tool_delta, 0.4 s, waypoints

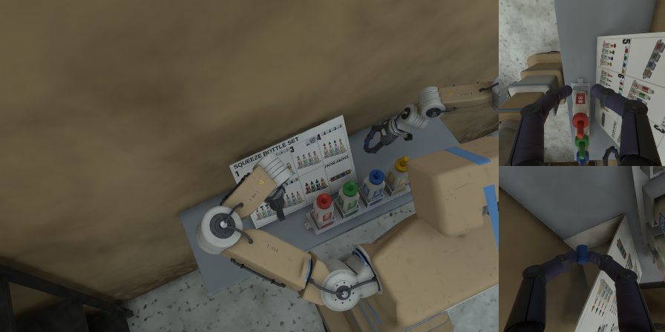R 250 1372 738, -49 86 10, -19 1 -98, 10, tips 0 -13 145, 0 14 146. L -75 1226 452, 0 100 0, -40 0 92, 26, tips 0 22 146, 0 -21 146. Base. Camera 2286, -11 89 44, 99 13 0

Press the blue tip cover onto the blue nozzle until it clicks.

R465599390484501474490t500520490i500470483 L500500500500500500499t500500500i500500500 B500500500
